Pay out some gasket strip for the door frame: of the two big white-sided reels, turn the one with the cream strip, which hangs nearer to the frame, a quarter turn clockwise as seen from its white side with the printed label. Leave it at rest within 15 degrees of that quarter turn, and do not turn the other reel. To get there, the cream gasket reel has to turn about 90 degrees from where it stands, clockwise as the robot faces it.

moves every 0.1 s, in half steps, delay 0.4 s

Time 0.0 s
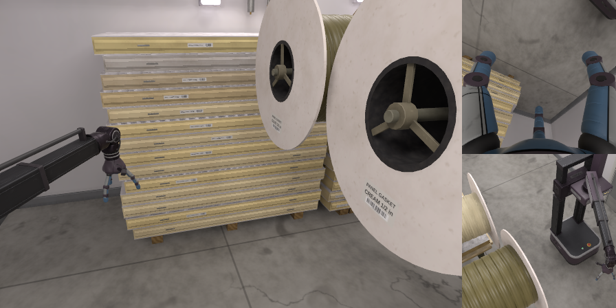C526 R377666504500600500404500473142t500418647i571541647m429541647e371605480

hold
R507500498502500501500
R518500498504502500500
R541500492510502497500
R567498486515504495500
R595496480522506493500
R614494474527508491500
R624490469528508487500
R628488466529508485500
R627484462529508485500
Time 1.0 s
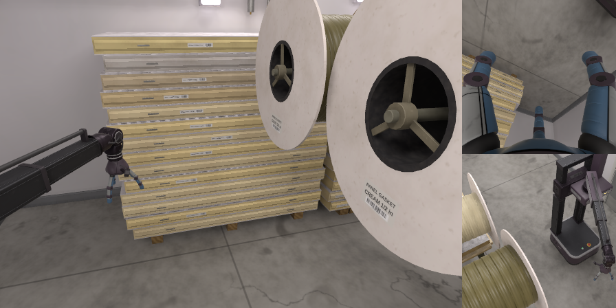C526 R381666503501600503404502473142t500418647i571541647m429541647e376605476

R626482459527508484500
R623478456528508483500
R622476453526508482500
R619474450526508482500
R618470448524508481500
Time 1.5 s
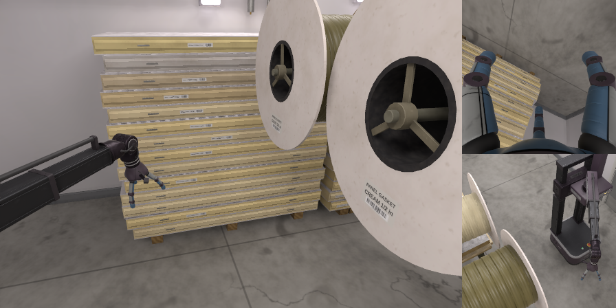C526 R409664497510596524403515481142t500418647i571541647m429541647e393605459

R614468444523508479500
R613466442523510479500
R612464439521510478500
R611462437521510478500
R609460436520510475500
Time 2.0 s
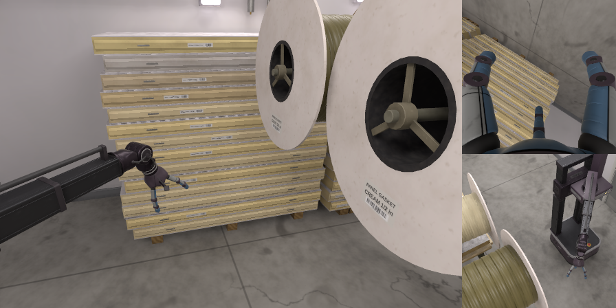C526 R436659487524588542405530491142t500418647i571541647m429541647e409605440

R606458433520510475500
R602456431518510475500
R601456429518510475500
R600454426516510474500
R598452425516510474500
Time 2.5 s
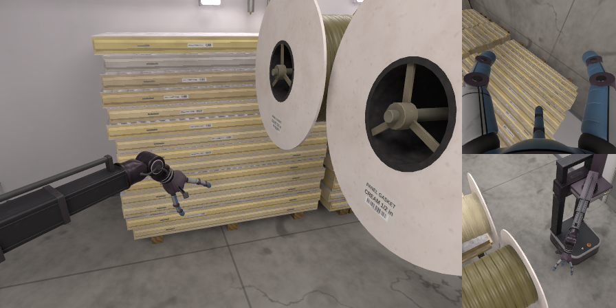C526 R461651474540575553411546504142t500418647i571541647m429541647e421605422

R595452422514512473500
R591450421514512473500
R590448418512512473500
R588448417512512473500
R587446415512512473500
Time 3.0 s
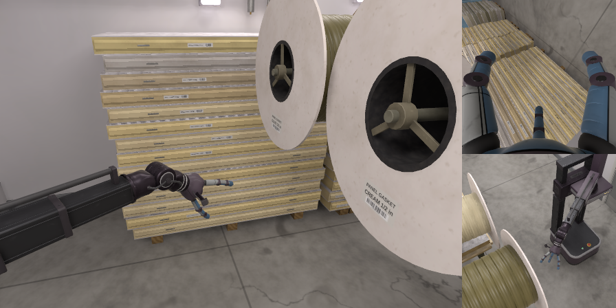C526 R484641459557559558422560516142t500418647i571541647m429541647e431605405

R583446414510512472500
R582446411510512472500
R580446410509514471500
R578446410509514471500
R575444408507514470500
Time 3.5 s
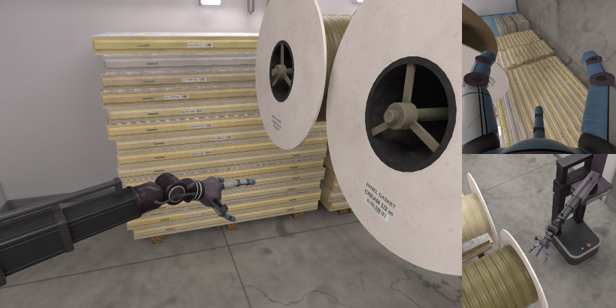C526 R504629441572540557437572529142t500418647i571541647m429541647e440605390

R573444406507514470500
R570444402507514470500
R569444400506514472500
R567442399506514472500
R566442396504514472500
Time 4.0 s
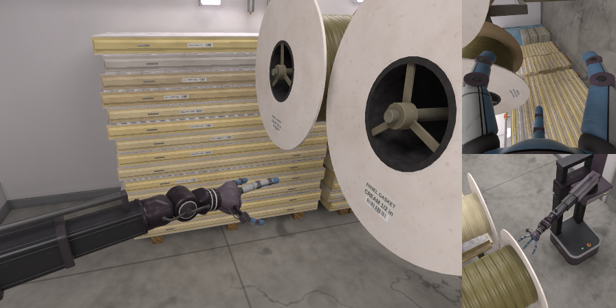C526 R521617422583520552456581539142t500418647i571541647m429541647e449605376

R564442396502514471500
R563444393502516471500
R559444392502516471500
R557444391502518471500
R555444390500516470500
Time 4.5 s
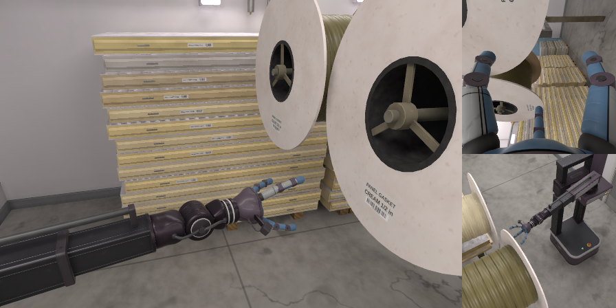C526 R536605400590500543478586546142t500418647i571541647m429541647e458605363

R552444389500516470500
R550446388500516470500
R545446389500518472500
R545448389500518472500
R540452398499518474500
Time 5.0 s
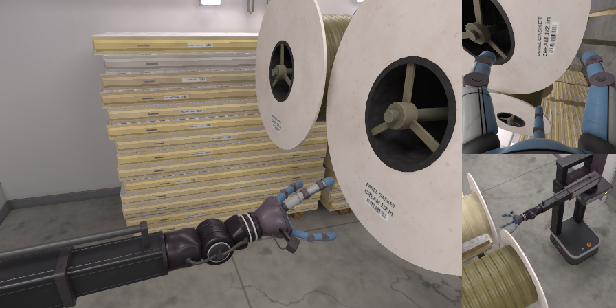C526 R549592377592480533503588548142t500418647i571541647m429541647e469605349

R533458410498514476500
R523468432498512482500
R515478454500508489500
R507488475500504494500
hold
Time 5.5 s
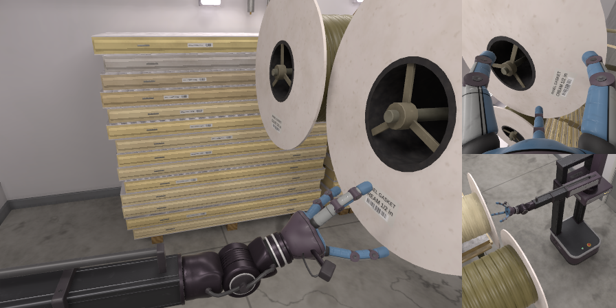C526 R560580352589461522526585545142t500418647i571541647m429541647e480605334

R501498496
hold
hold
hold
R508498503
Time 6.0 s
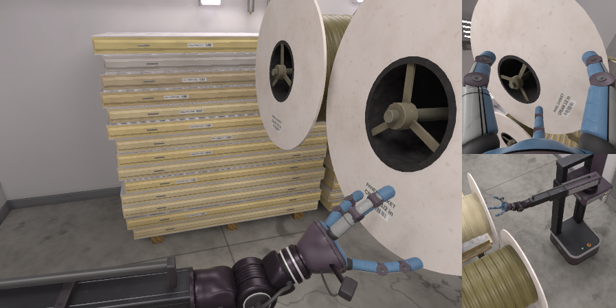C526 R563576342587453517536583543142t500418647i571541647m429541647e485605327

R514498507501500498500
R527496512
R537494516501500496500
R543492516
R543492516501500496500
R539494516
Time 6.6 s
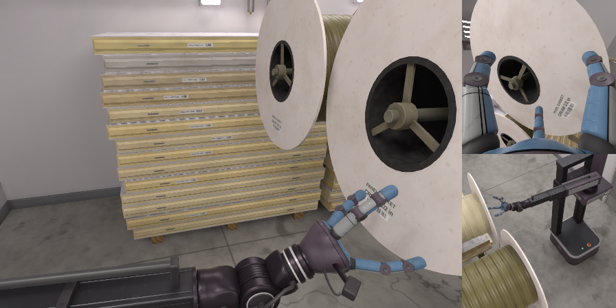C526 R564575342586453517537583543142t500418647i571541647m429541647e486605328

R533494514501500498500
R527496512
R523498506
R519500505
R522500504
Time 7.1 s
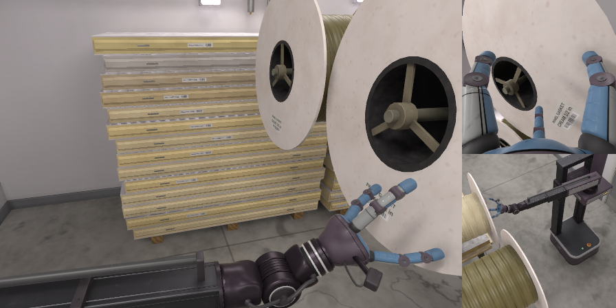C526 R573574346585450517539581543142t500418647i571541647m429541647e495605331

R524500505
R526498505i499504500
R525500507503496499500
R522502510504492500500i500506499
R519508518511488504500i499510499
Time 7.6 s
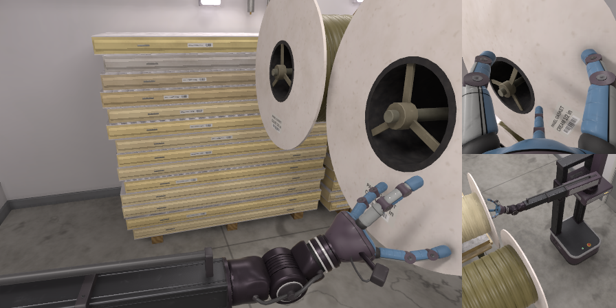C526 R576574347586451515539582543142t500418647i572537647m429541647e499605333

R515514529518484509500i499514499
R512522543526480516500i498517498
R511528555532478518500i499518497
R512530566537476520500i499519497
R512526571540476519500i500518496
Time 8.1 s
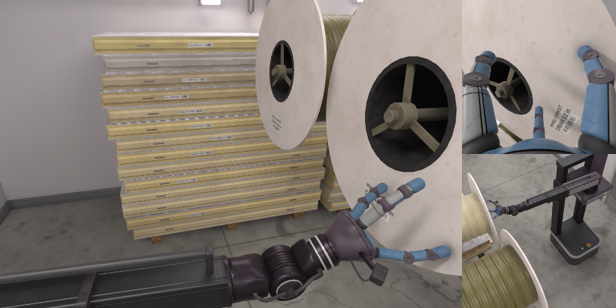C526 R577576348587454515536582545142t500418647i572530648m429541647e499605334

R513522575542476518500i502516496
R512516577544478514500i504515495
R511510581545478510500i507513495
R510504583546480508500i509512494
R507498584547482507500i512510494
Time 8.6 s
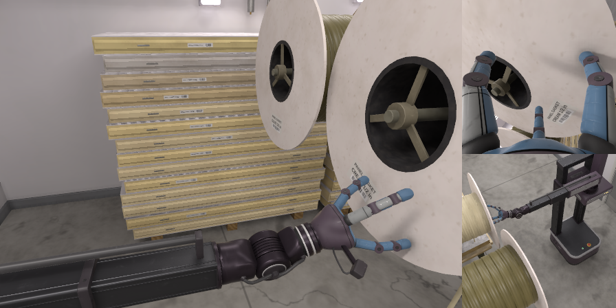C526 R574583360592465516516573567142t500418647i567539648m429541647e494605343

R507494584548482503500i514508493
R505486583547484500500i516508493
R505482583548484497500i517508492
R504476581547484494500i518508491
R504472581548482492500i517510490
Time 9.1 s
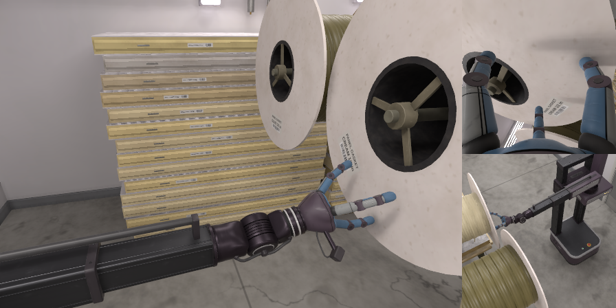C526 R571586376594471518498548588142t500418647i562545649m429541647e491605356

R506466577547482490500i518510490
R505464574545484487500i518509490
R505460568544484484500i518505492
R508460560540486485500i517503492
R509464550533488485500i516501493
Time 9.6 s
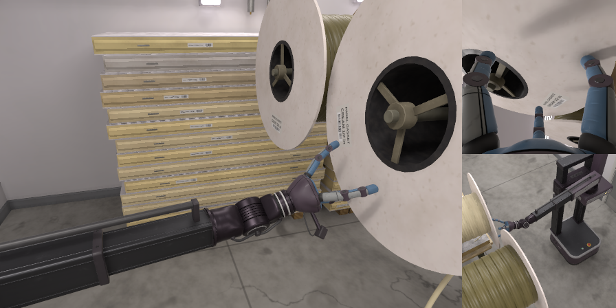C526 R568583391592466519486516598142t500418647i566545647m429541647e489605369

R511468538526492486500i511498495
R513474528519496488500i510497496
R515480523512498490500i507497497
R510486514i506496498
R504490508i505495498
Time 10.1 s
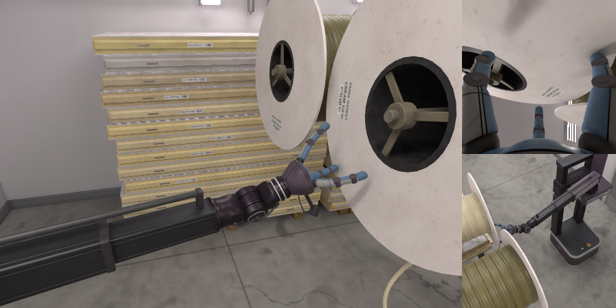C526 R565576403587455519474489596142t500418647i575550643m429541647e490605380

R491492501i505494499
R475492497i504493500
R455492490i502493501
R433494486i494498503
R415496481i492500503
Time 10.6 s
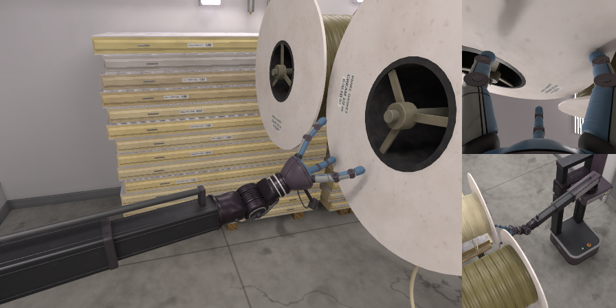C526 R564574406585451519470483594142t500418647i575547643m429541647e490605383

R405498480i493501503
R403498479
R409498481
R423498484
R438500488
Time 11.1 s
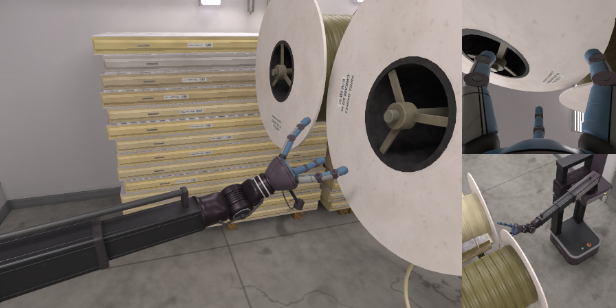C526 R552573403584449517471483594142t500418647i573541645m429541647e480605381

R457500490
R470500493
R484498496
hold
hold
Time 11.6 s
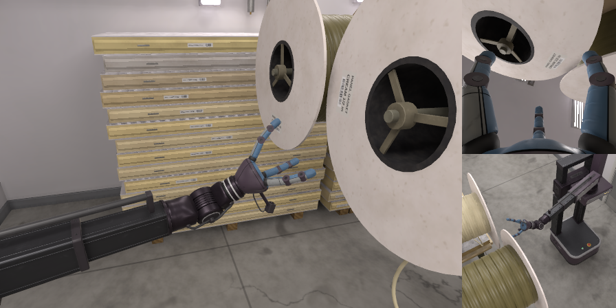C526 R536573400584449517471484594142t500418647i571541647m429541647e462605377

hold
hold
hold
hold
hold
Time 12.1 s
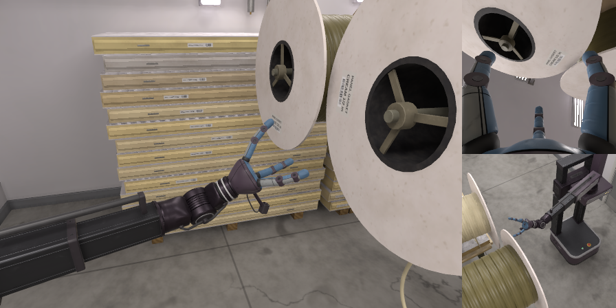C526 R532573399584449517471484594142t500418647i571541647m429541647e458605376

hold
hold
hold
hold
hold
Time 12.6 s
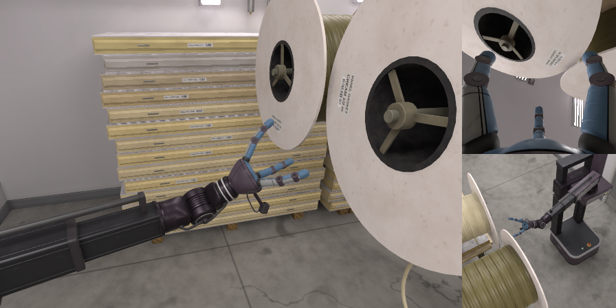C526 R532573399584449517471484594142t500418647i571541647m429541647e459605376

hold
hold
hold
hold
hold
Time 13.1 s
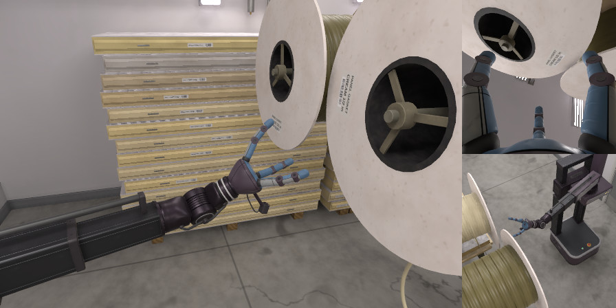C526 R532573399584449517471484594142t500418647i571541647m429541647e459605376

hold
hold
hold
hold
hold
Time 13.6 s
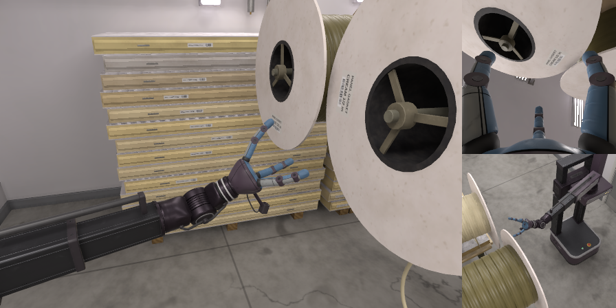C526 R532573399584449517471484594142t500418647i571541647m429541647e459605376

done
